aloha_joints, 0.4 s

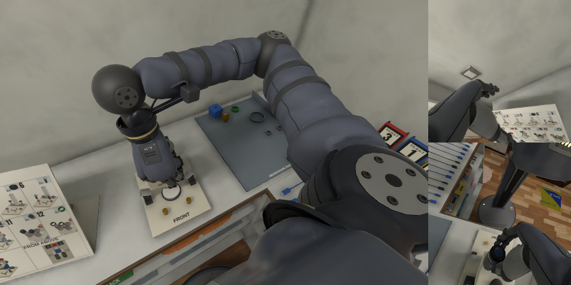R joints 90 37 -84 123 105 -99 -63, 366 -142 255, 35 -35 -87, -80 36 -47, 28, tips 15 24 124, 24 67 125, 7 67 125, -10 43 56, -22 42 51. L joints 103 47 -70 104 75 -96 54, 550 200 443, 0 0 -100, -100 0 0, 96, tips 15 12 123, 21 -106 124, 4 -106 125, -13 -107 122, -28 -104 102. Torso joints 739. Base. Head -40 50. Camera 109 -49 645, 49 -41 -77, -64 -76 0
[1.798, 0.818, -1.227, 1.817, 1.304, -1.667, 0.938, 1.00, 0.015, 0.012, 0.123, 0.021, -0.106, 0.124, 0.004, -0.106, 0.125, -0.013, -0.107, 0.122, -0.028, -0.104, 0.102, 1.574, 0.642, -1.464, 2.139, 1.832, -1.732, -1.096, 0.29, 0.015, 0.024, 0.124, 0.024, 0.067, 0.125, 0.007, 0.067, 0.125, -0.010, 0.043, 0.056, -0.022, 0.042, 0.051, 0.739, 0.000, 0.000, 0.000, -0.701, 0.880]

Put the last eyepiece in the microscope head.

[1.797, 0.815, -1.228, 1.812, 1.303, -1.666, 0.936, 1.00, 0.015, 0.012, 0.123, 0.021, -0.106, 0.124, 0.004, -0.106, 0.125, -0.013, -0.107, 0.122, -0.028, -0.104, 0.102, 1.566, 0.643, -1.469, 2.128, 1.821, -1.729, -1.110, 0.14, 0.017, 0.052, 0.116, 0.022, 0.055, 0.122, 0.006, 0.054, 0.120, -0.010, 0.042, 0.056, -0.022, 0.042, 0.051, 0.739, 0.000, 0.000, 0.000, -0.700, 0.877]
